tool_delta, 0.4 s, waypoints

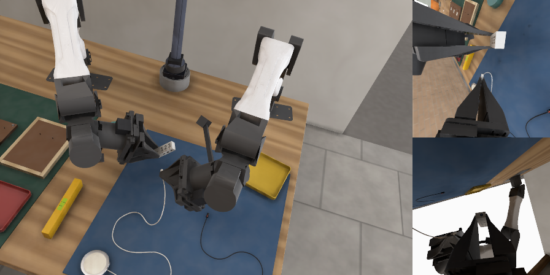R -53 660 515, 93 33 19, -15 -13 98, 19. L -23 641 441, -78 63 6, 63 77 6, 3. Camera 1621, 8 75 65, 99 -11 0

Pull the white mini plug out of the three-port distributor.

R513478562533539516490 L479562444469495530497
